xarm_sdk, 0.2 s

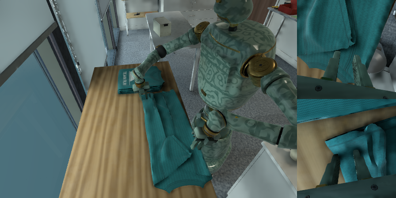R 502 -184 817, -12 2 -99, -98 17 12, 28. L 375 322 895, 33 -5 -94, -93 16 -33, 26. Base. Camera 690 684 1617, -18 -71 -68, -96 28 -4
right.set_servo_cartesian([501.8, -184.1, 817.1, 173.1, 0.1, -99.7])
right.set_gripper_position(213)
left.set_servo_cartesian([375.0, 322.5, 894.9, -160.6, 0.4, -99.7])
left.set_gripper_position(199)
base.move(0.0, 0.0, 0.0)

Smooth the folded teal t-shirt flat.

right.set_servo_cartesian([498.6, -183.8, 815.7, 173.5, 0.3, -99.7])
right.set_gripper_position(251)
left.set_servo_cartesian([375.2, 322.5, 894.8, -160.6, 0.4, -99.7])
base.move(0.0, -0.1, 0.0)
